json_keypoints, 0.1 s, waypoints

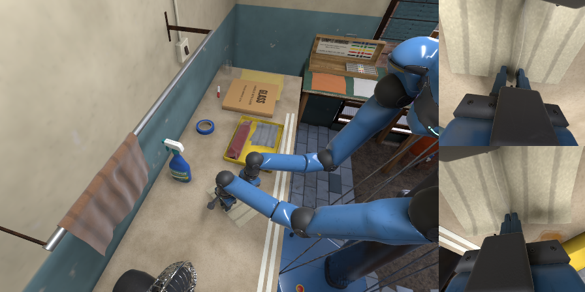R 487 -74 855, 6 6 -100, 78 -62 1, 3. L 566 32 855, -1 -2 -100, -78 62 0, 24. Base. Camera 455 525 1845, 18 -64 -75, -97 -26 -1
{"right": {"points": [480.1, -81.4, 974.5, 477.9, -66.6, 854.8, 496.2, -81.0, 855.0]}, "left": {"points": [567.6, 34.4, 974.9, 548.7, 45.5, 854.8, 583.2, 17.9, 855.0]}, "base": [0.0, 0.0, 0.000]}

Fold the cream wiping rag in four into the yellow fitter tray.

{"right": {"points": [481.3, -82.7, 970.2, 479.4, -67.9, 850.7, 495.1, -80.3, 850.6]}, "left": {"points": [569.2, 34.6, 972.1, 550.8, 44.3, 852.3, 581.5, 19.8, 852.1]}, "base": [0.1, 0.5, 0.000]}
